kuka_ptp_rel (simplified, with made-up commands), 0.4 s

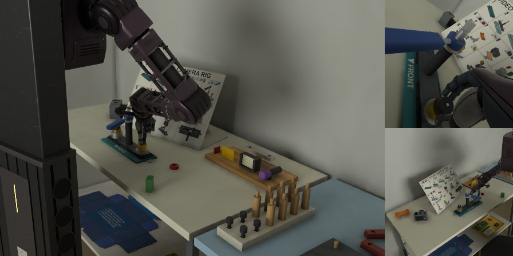R joints 25 36 -80 115 3 -58 53, 331 -9 69, -1 1 -100, 83 56 0, 30, tips 11 18 104, 21 61 105, 5 61 106, -9 36 47, -18 35 43. Torso joints 764. Base. Camera -731 -972 636, 77 54 -34, 58 -81 3

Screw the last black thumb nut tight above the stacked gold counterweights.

PTP_REL {A1 26.45, A2 0.13, A3 -25.40, A4 -8.44, A5 35.83, A6 26.99, A7 -39.46}
GRIP(31.5)
SET_thumb({thumb_x 0.4, thumb_y -1.4, thumb_z 0.1})
SET_index({index_x -1.0, index_y -0.1, index_z 0.0})
SET_ring({ring_x 0.4, ring_y -2.0, ring_z 4.4})
SET_little({little_x 0.2, little_y -1.5, little_z 4.1})
